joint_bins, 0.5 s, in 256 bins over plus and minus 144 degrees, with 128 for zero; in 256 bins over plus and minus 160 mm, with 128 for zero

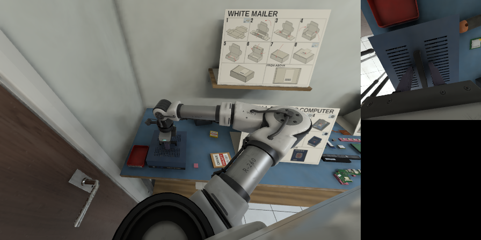R joints 74 104 -94 129 -82 79 -16, 607 -63 99, 0 -1 -100, 94 -34 0, 41. Torso joints 678. Base. Head -16 45. Camera 248 -23 622, 68 -20 -71, -28 -96 0

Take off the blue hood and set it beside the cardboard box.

128 128 128 128 128 128 128 2 128 128 128 128 128 128
